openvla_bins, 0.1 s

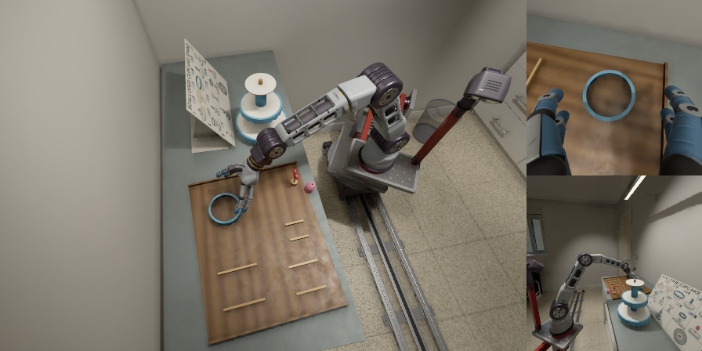R -116 60 997, -56 64 53, -45 -77 44, 126, tips 18 -79 144, 18 79 144, -18 79 144, -18 -79 144. Base. Camera 1001, -1 -50 -87

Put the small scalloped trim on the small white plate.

125 135 132 128 128 128 255 128 128 128 128 128 128 128 128 128 128 128 128 128 128 128
